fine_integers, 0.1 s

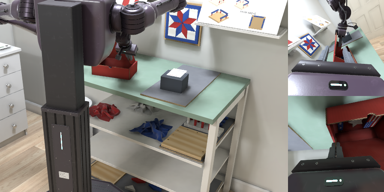R 503 -98 115, 66 -2 -75, 9 99 5, 2. L 489 135 198, -4 -100 0, -76 3 -65, 45. Base. Camera -1248 -579 730, 88 20 -42, 24 -97 4
50287,-9756,11510,1282,24109,202,215,48935,13542,19808,7508,-17080,16799,4469,0,0,0

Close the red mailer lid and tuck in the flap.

50313,-9762,11455,1305,24105,255,0,48845,10942,19809,7523,-17037,16780,3306,10,1,-3
